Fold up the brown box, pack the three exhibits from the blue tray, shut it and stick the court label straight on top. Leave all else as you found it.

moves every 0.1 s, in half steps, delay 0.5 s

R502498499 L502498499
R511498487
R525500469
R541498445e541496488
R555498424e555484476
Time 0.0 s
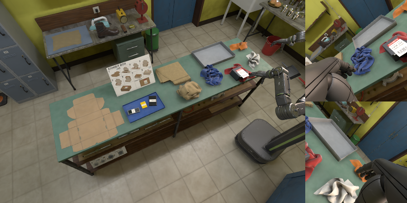C557 R779763559500600500442500582081t513490603i518589604m503590605r489590602l476588586e868724530 L703763468500600500558500419081t513510603i518411604m503410605r489410602l476412586e703731375

R563498413e560486473
R565500412e560488472
R557500423e551488472
R545500439e539488475 L502500499
R529500460e525492483
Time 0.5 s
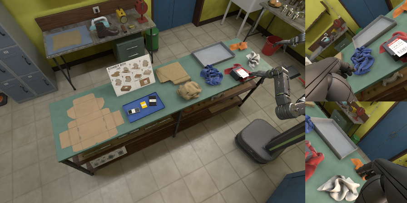C557 R783763553500600500442500582081t513490603i518589604m503590605r489590602l476588586e872724529 L703763468500600500558500419081t513510603i518411604m503410605r489410602l476412586e703731375

R516500478
hold
hold
hold
hold
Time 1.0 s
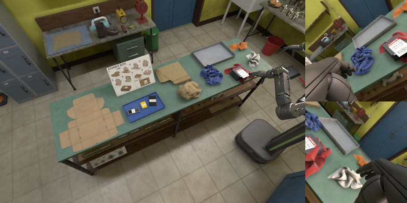C557 R795763537500600501442499582081t513490603i518589604m503590605r489590602l476588586e884721523 L703763468500600500558500419081t513510603i518411604m503410605r489410602l476412586e703731375

hold
R504498498
R504496498
hold
R503498496
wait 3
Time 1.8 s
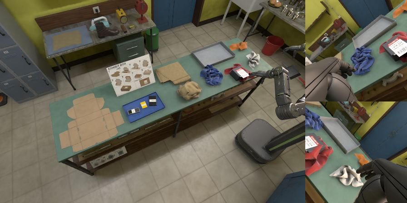C557 R796763536500600500442500582081t513490603i518589604m503590605r489590602l476588586e886721522 L703763468500600500558500419081t513510603i518411604m503410605r489410602l476412586e703731375

R502498499 L502496499
R502488499e498488501 L502486499e500488500
R502470499e498470501 L502470499e500470500
R502452499e500454500 L501454497e500454500
R502442499e500448500 L503444496e500446500
R504444498e498448501 L503444496e501446502
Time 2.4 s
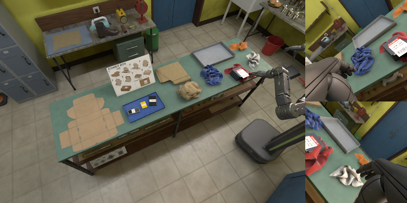C557 R796763535500600500442500582081t513490603i518589604m503590605r489590602l476588586e886721522 L703763468500600500558500419081t513510603i518411604m503410605r489410602l476412586e703731375

R502454499e498452501 L502454499e498450501
R502472499e498468501 L502472499
hold
L502496499
hold
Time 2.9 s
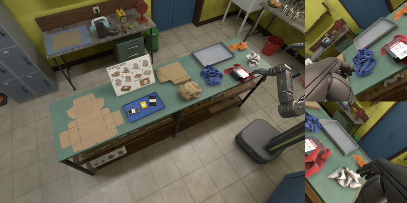C557 R796756535500600500442500581081t513490603i518589604m503590605r489590602l476588586e886714522 L703756468500600500558500419081t513510603i518411604m503410605r489410602l476412586e703725375

hold
hold
B500501500
B500504500
B501508499
B502512498
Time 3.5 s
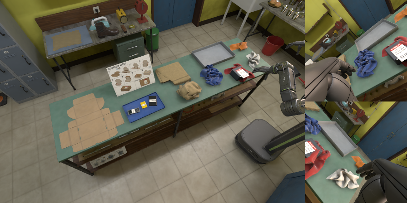C557 R796750536500600500442500582081t513490603i518589604m503590605r489590602l476588586e886708522 L703751468500600500558500419081t513510603i518411604m503410605r489410602l476412586e703719375

B502517498
B502522498
B503526498
R499498494 B504530497
B504534496
B505538496
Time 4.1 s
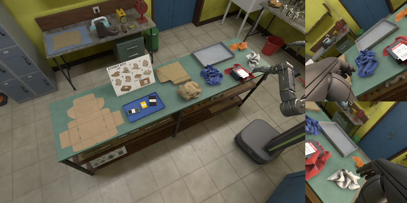C557 R794750534500600500442500582081t513490603i518589604m503590605r489590602l476588586e883708520 L701750467500600500558500418081t513510603i518411604m503410605r489410602l476412586e700719374

B505542496
B505545496
B506549495
B506552495
B506555495
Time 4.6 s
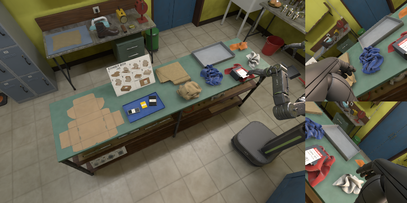C557 R782750527500600500443500582081t513490603i518589604m503590605r489590602l476588586e871708512 L688751461500600500557500418081t513510603i518411604m503410605r489410602l476412586e686719368

B507557494
B508560494
B508563494
B508565493
B508566493
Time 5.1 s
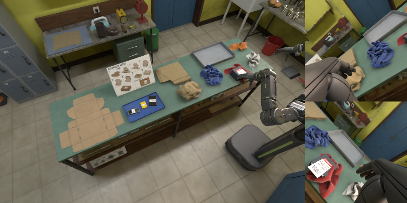C557 R761750515500600500445500583081t513490603i518589604m503590605r489590602l476588586e850708499 L666750451500600500555500417081t513510603i518411604m503410605r489410602l476412586e663719358

B508567493
B508568493
B508569493
B509570493
B509571493
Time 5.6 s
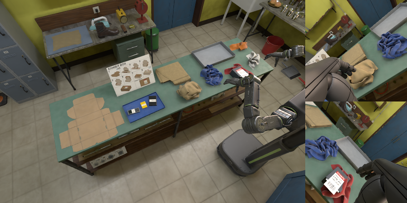C557 R733750501500600500447500585081t513490603i518589604m503590605r489590602l476588586e822708482 L637751439500600500553500416081t513510603i518411604m503410605r489410602l476412586e631719346

B508571493
B508570493
B509569493
B509569493
B508568493
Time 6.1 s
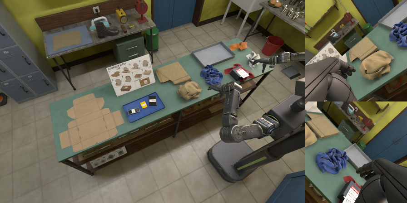C557 R702750485500600500449500586081t513490603i518589604m503590605r489590602l476588586e791708464 L604751425500600500551500414081t513510603i518411604m503410605r489410602l476412586e596719333

B508566494
B508564494
B507562494
B507560494
B507558494
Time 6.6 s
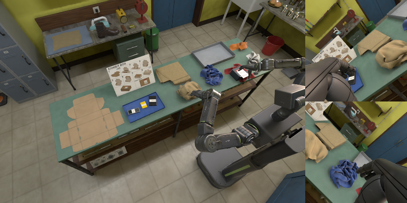C557 R673750471500600500451500587081t513490603i518589604m503590605r489590602l476588586e757708447 L573751414500600500549500413081t513510603i518411604m503410605r489410602l476412586e560719321

B507555494
B506552495
B506548495
B506545495
B505542496
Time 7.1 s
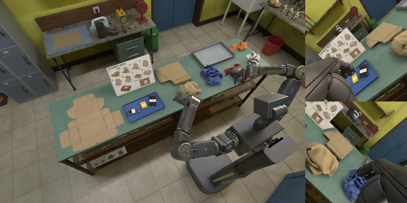C557 R640750457500600500453500588081t513490603i518589604m503590605r489590602l476588586e727708432 L538751402500600500547500412081t513510603i518411604m503410605r489410602l476412586e526719310

B504538496
B504534497
B504530497
B503526497
B502521498
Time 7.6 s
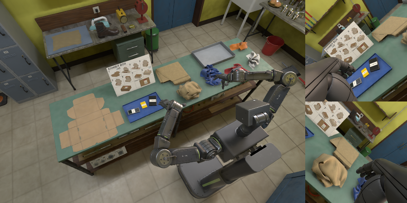C557 R615750447500600500455500589081t513490603i518589604m503590605r489590602l476588586e703708420 L513751395500600500545500411081t513510603i518411604m503410605r489410602l476412586e499719303

B502517499
B501513499
B501508499
hold
B500502499
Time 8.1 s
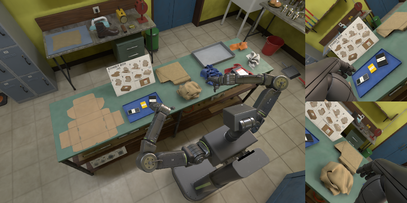C557 R600750441500600500456500590081t513490603i518589604m503590605r489590602l476588586e687708413 L497751390500600500544500410081t513510603i518411604m503410605r489410602l476412586e482719298

B500506499
B501510499
B502514499
B503519498
B503524498
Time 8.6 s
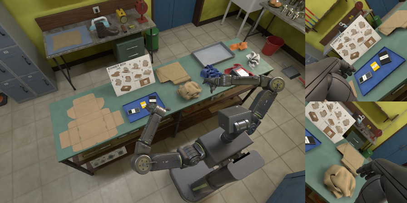C557 R594750439500600500457500590081t513490603i518589604m503590605r489590602l476588586e681708411 L491751388500600500544500410081t513510603i518411604m503410605r489410602l476412586e476719297

B503528498
B504532497
B505536496
B505540496
B505543496
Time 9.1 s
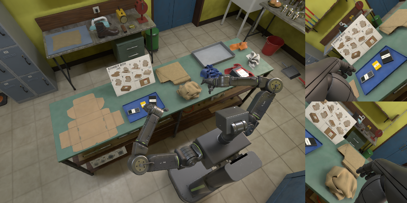C557 R590750437500600500457500590081t513490603i518589604m503590605r489590602l476588586e676708408 L486750387500600500543500410081t513510603i518411604m503410605r489410602l476412586e470719295

B505547496
B506550495
B507553495
B507556495
B507559494
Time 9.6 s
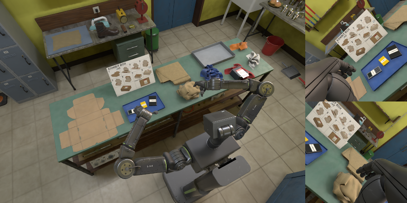C557 R574750432500600500458500591081t513490603i518589604m503590605r489590602l476588586e659708402 L470750382500600500542500409081t513510603i518411604m503410605r489410602l476412586e452719291

B508561494
B508564494
B508565494
B508567494
B509568494
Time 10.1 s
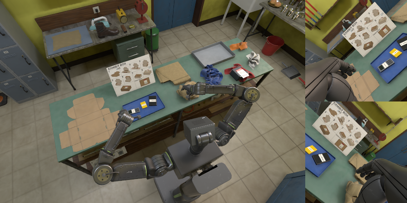C557 R549750423500600500460500592081t513490603i518589604m503590605r489590602l476588586e634708391 L444751376500600500540500408081t513510603i518411604m503410605r489410602l476412586e425719285

B509569493
B509569493
B509570493
B509570494
B508570494
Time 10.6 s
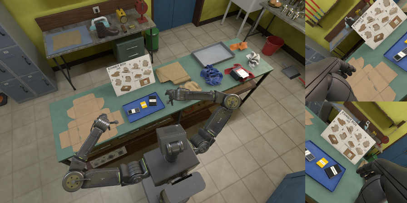C557 R517750413500600500462500592081t513490603i518589604m503590605r489590602l476588586e602708379 L411751368500600500538500408081t513510603i518411604m503410605r489410602l476412586e390719277

B508569493
B509569493
B509568494
B508566494
B508564494
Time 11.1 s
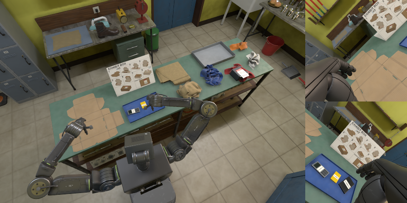C557 R483750403500600500464500593081t513490603i518589604m503590605r489590602l476588586e567708368 L376751361500600500536500407081t513510603i518411604m503410605r489410602l476412586e353719271

B508562494
B507560494
B507558494
B507555495
B507552495
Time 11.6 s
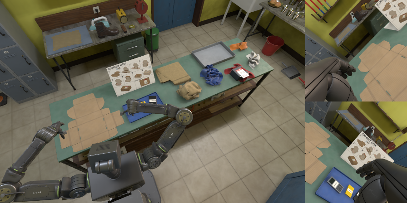C557 R449750394500600500467500594081t513490603i518589604m503590605r489590602l476588586e532708356 L341751355500600500533500406081t513510603i518411604m503410605r489410602l476412586e316719265

B506549496
B505546496
B505542496
B505538496
B504534497
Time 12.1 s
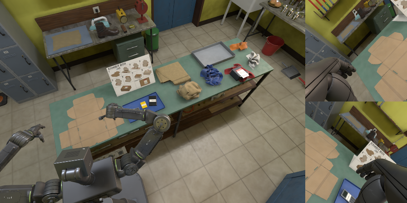C557 R419750387500600500469500595081t513490603i518589604m503590605r489590602l476588586e502708347 L310751350500600500531500405081t513510603i518411604m503410605r489410602l476412586e283719261

B503530497
B503526497
B503522498
B502517499
B502513499
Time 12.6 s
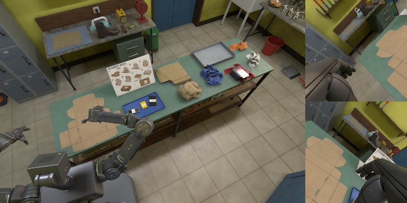C557 R397750382500600500470500595081t513490603i518589604m503590605r489590602l476588586e479708341 L287751346500600500530500405081t513510603i518411604m503410605r489410602l476412586e259719258

B501508499
hold
hold
hold
hold
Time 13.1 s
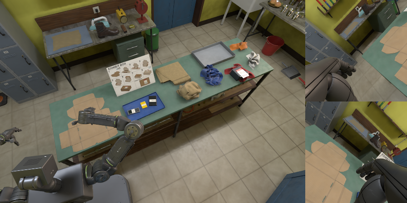C557 R385750379500600500471500596081t513490603i518589604m503590605r489590602l476588586e466708338 L275751345500600500529500404081t513510603i518411604m503410605r489410602l476412586e246719257

hold
hold
Lt509494502i500496498m500498500
Lt536473499i502487494m500491498r500496499l500499499
Lt550447486i503476485m500482495r499490496l497497498
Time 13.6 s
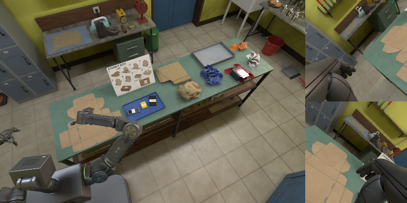C557 R383750379500600500471500596081t513490603i518589604m503590605r489590602l476588586e464708337 L274750345500600500529500404081t513510603i518411604m503410605r489410602l476412586e244719257

Lt539428469i504474481m500471488r497477487l494490493
Lt502426460i503480483m500474486r496475483l491485487
Lt486452472i502489489m500483489l493488489
Lm500490491
Lt490493497i501498497r499496496
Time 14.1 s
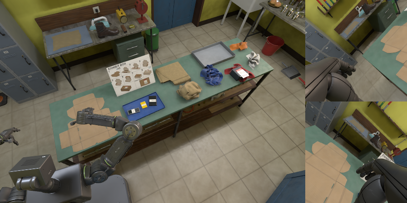C557 R383750379500600500471500596081t513490603i518589604m503590605r489590602l476588586e464708337 L273751345500600500529500404081t525504605i518408603m503408605r489409602l476412586e244719257

Lt494496499l499500500
Rt509506502i500504498m500501500 Lr500498498l499500500
Rt536527499i501513494m500509498r500505498l500501499
Rt550553486i503524485m500519495r499510496l497505497 Lt499499499
Rt539572469i504526481m500529488r497523488l493511491
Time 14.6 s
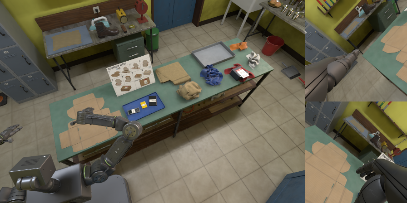C557 R383750379500600500471500596081t513490603i518589604m503590605r489590602l476588586e464708337 L273751345500600500529500404027t553417564i522380583m503374589r485381585l468399575e244719257

Rt502574460i504520483m500527486r496525484l492512489
Rt486548472i502511489m500516490r497516489l493511489
Rm500509492r499508493 Ll500500499
Rt491506497i500502497r499505495
R502500499t494504499m501503496 L504500498
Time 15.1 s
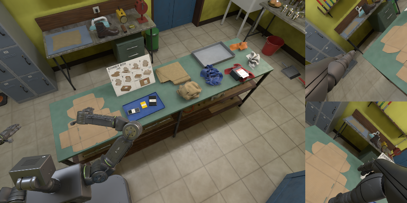C557 R383750379500600500471500596074t547513603i519600599m503599604r489595600l476588586e464708337 L273751345500600500529500404025t547413563i523379581m503371586r485379582l467399575e244719257

R511516508496498497500l499502498 L516514505496498497500e501494520
R523536522491496496500r500502497 L535534516491496496500l500496496e505484540
R537564542483494493500t499501499m500501499 L560560530484494495500
R550588558476492492500 L582582541478494493500
R560604568473492491500r500501499 L596596547475492490500
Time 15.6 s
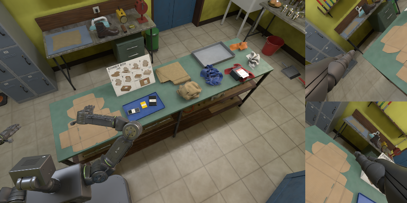C557 R383750379500600500471500596027t551584564i522620582m503627588r485620584l467602574e464708337 L273751345500600500529500404025t547413562i523379581m503371586r485379582l467400576e244719257

R563612571472490490500e502546526 L604604550474492489500
R563612571472490490500 L604606550473490487500
R558610569474490489500r500501498e487548536 L601606547474490489500e555506645
R550602562477492490500e482550539 L590600544478492489500l499500499e550528632
R539594554482494491500 L577592539481492489500
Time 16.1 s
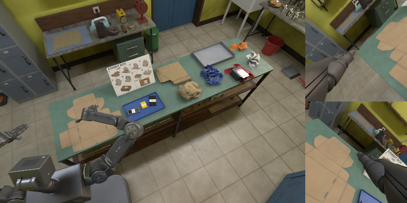C557 R388759385504600491468510594025t547587563i522620581m504629586r485621583l466603572e466714340 L282759349503600491532491406025t547413562i523379581m503371586r485379582l467397572e246714267

R528584546487496493500r500501499 L559584535486494491500
R518580540491496496500r500502498e473542534 L544582533487496493500l500501500
R508578537494496496500e472542533 L528584533493496495500
R500580536496498497500r500502498 L514586536495498496500l500498497
R491588536 L500594538
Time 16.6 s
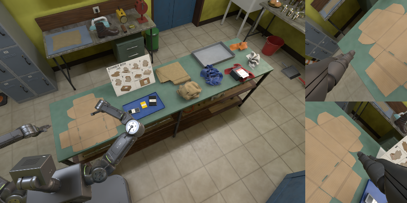C557 R401783399512595471463532587025t547587562i522620581m504629586r485621583l466603572e465724347 L303782359511595472536470412025t547413562i523379581m503371586r485379582l467397572e257710296

R483596538500500500500 L489604539e511578544
R482590534 L483598536500498500500e507580535
R482574527 L482582530
R488546515 L487552518
R494522505 L493524508503500501500
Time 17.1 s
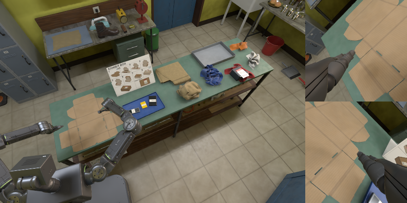C557 R406801409517591463462541583025t547587562i522620581m504629586r485622581l466603572e459733354 L313800367516591463538460417025t547413562i523379581m503371586r485379582l467400576e265719313

L497506499
hold
hold
hold
hold
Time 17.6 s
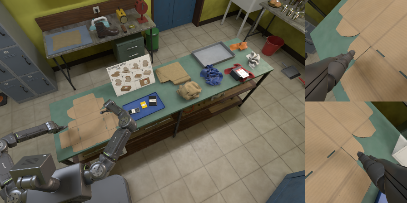C557 R403819416517591462462542583025t547587562i522620581m504629586r485623581l466603572e451741360 L311819374517591462538458417025t547413562i523379581m503371586r485379582l467399574e267733320

hold
R496496497 L498498496
hold
hold
hold
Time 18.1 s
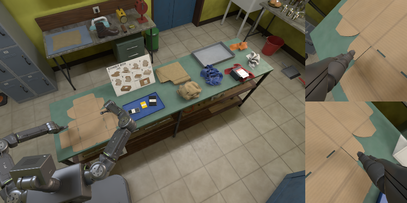C557 R403820416517591463462541583025t547587562i522620581m504629586r485623581l466603572e450741360 L310820374517591463538459417025t547413562i523379581m503371586r485379582l467399574e267734320

hold
R499516498 L499514498
R500532500 L500530500
R500546500 L498544501
R500548500 L498550501
R499546498 L500548500e501546506
R499540498e481518507 L499542498e500544504
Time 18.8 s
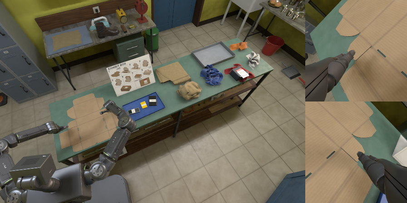C557 R402819416517591463462541583025t547587562i522620581m504629586r485623581l466603572e450741361 L310820374517591463538459417025t547413562i523379581m503371586r485379582l467399574e267734320

R498528496 L499528498e498532501
hold
hold
Lm501500500
Rm500499501 L499502498
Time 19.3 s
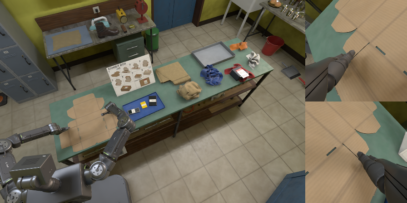C557 R403828417517591463462541583025t547587562i522620581m504629586r485623581l466603572e448746362 L310828375517591462538459417025t547413562i523379581m503371586r485379582l467399574e268740322

hold
R503498489 L503500489
R510498475 L510498475
R515496459e535500484 L515498459
R519496445m500498503e547504478 L517496446m500502502
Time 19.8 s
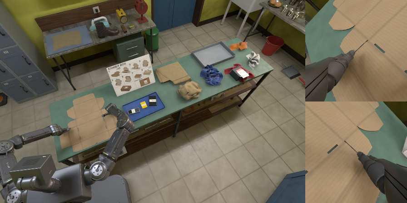C557 R402832417517592463462540583025t547587562i522620581m504629585r485623581l466603572e447747362 L310832375517591463538460417025t547413562i523379581m503371585r485379582l467399574e268744322

R521496440 L519496441
R518496439m501497503 L518498439m500503503
R518498439m501499501 L518500439
R518500439m501499501 L518500439
R518500439m500499501 L518500439e491496491
R518498439m500498502e542508472 L518500439e495494494
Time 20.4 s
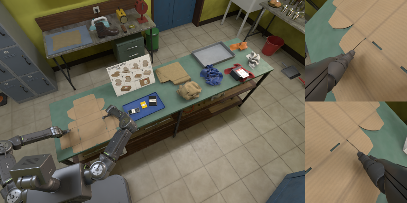C557 R404832413517592463462540583025t547587562i522620581m503630584r485623581l466603572e452746360 L312832371517592463538460417025t547413562i523379581m504370584r485379582l467399574e266742321

R518498439e537510472 L518500439m500502502
R519498441m500498502 L519498441m499502502
R515496447 L516496449m499501502
R511494461 L509494461
R504484478 L504486478
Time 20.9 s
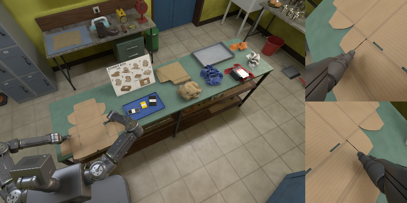C557 R408831399517592464462540583025t547587562i522620581m504629585r485623581l466603572e462746353 L316831357517592463538460417024t547413562i523379581m504372586r485379582l467399574e263742318

R501472493m499500500 L500474491m500500499
R497470499m500501499 L499472498
L498480501m500499498
Rm500501499
R499496498
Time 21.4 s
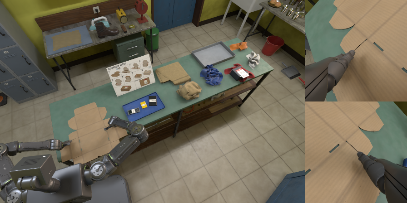C557 R412831388517592463462540583024t547587562i522620581m504628587r485623581l466603572e470747347 L320831346517592463538460417024t547413562i523379581m503372587r485379582l467398574e262741317

hold
L499498498
R499498498
R499498503 L498498501 B499501500
R499498507 L498500505 B497501499
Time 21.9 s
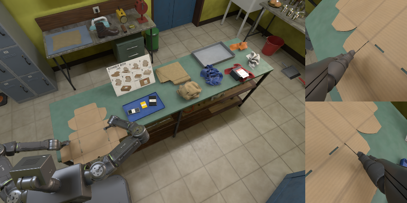C557 R412827387517591463462541583024t547587562i522620581m504628586r485623581l466603572e471746345 L320827345517591463538459417024t547413562i523379581m503372586r485379582l467398574e261739315

R497498511 L498500510 B495502498
R497498515 L499500512 B493503498
R495498521500498500500 L499498516 B491504497
R494498528 L498498521502498499500 B489505497
R494498532 L498498526 B488506497
R495498534502498499500 L497500529500498500500 B487506496
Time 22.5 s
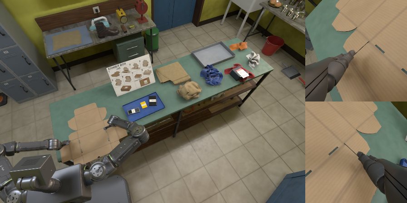C557 R412827387517591463462541583024t547587562i522620581m504628586r485623581l466603572e471746345 L319827345517591463538459417024t547413562i523379581m503372586r485379582l467398574e261738315

R494498537 L496500531500498500500 B487506495
R495498539502498499500 L497498533e513498511 B486506496
R494498541 L498498535502498499500e513498511 B486506496
R493498539500498500500 L499498532 B486506496
R492498538 L498498530500496500500 B487506496
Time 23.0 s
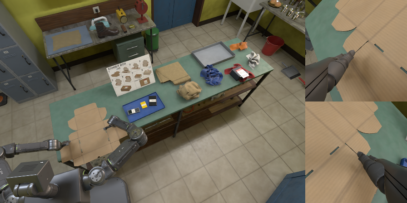C557 R412827386517591462462541583024t547587562i522620581m504628586r485623581l466603572e468746341 L319827345517591463537459417024t547413562i523379581m503372586r485379582l467398574e262739312

R493498535500498500500 L497500529 B488506496
R494498532 L496500527 B489505496
R497498529503498501500 L498500521 B490504497
R498498521 L500498518 B492504498
R499498516502498499500 L500498513503498501500 B495503499
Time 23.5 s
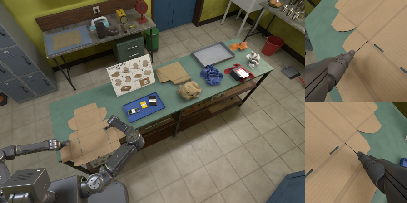C557 R412827386517591462463541583024t547587562i522620581m504628586r485623581l466603572e464746336 L320827345517591463537459417024t547413562i523379581m503372586r485379582l467398574e264739307

R497498511 L498500510 B497502499
hold
hold
hold
hold
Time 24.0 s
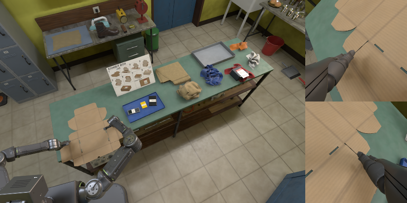C557 R412827387516591463462541583024t547587562i522620581m504628586r485623581l466603572e459747331 L320827345517591462537459417024t547413562i523379581m503372586r485379582l467398574e266740304

hold
R503508496 L499512498500502500500
R504516495 L498522501500506500500
R506504495501498502500 L492520502502514499500
R504482491503494501500 L483508502503522501500
